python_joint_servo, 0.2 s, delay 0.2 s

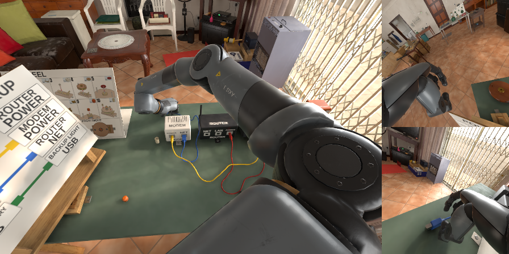R joints 84 35 -116 52 -109 73 -36, 669 -300 15, 28 -14 -95, -5 -99 13, 13, tips 17 26 106, 26 67 109, 6 43 75, -13 40 67. L joints 142 100 -108 97 -100 115 -90, 457 404 500, 9 -5 -99, -18 -98 3, 7, tips 17 -30 107, 25 -62 109, 6 -44 75, -13 -40 67. Torso joints 662. Base. Head -35 50. Camera 111 -43 612, 53 -37 -77, -57 -82 0
right.servo_j([1.459, 0.610, -2.031, 0.913, -1.895, 1.276, -0.631])
right.gripper.move(0.013)
right.move_thumb(0.017, 0.026, 0.106)
right.move_index(0.026, 0.067, 0.109)
right.move_middle(0.006, 0.043, 0.075)
right.move_ring(-0.013, 0.040, 0.067)
left.servo_j([2.471, 1.744, -1.879, 1.695, -1.742, 2.014, -1.573])
left.gripper.move(0.007)
left.move_thumb(0.017, -0.030, 0.107)
left.move_index(0.025, -0.062, 0.109)
left.move_middle(0.006, -0.044, 0.075)
left.move_ring(-0.013, -0.040, 0.067)
torso.move(0.662)
base.move(0.000, 0.000, 0.000)
head.move(-0.612, 0.874)

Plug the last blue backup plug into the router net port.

right.servo_j([1.470, 0.638, -2.049, 0.987, -1.932, 1.238, -0.595])
right.gripper.move(0.020)
right.move_thumb(0.016, 0.021, 0.110)
left.servo_j([2.470, 1.742, -1.879, 1.693, -1.742, 2.014, -1.574])
left.move_thumb(0.018, -0.029, 0.108)
left.move_ring(-0.013, -0.040, 0.066)
head.move(-0.611, 0.874)
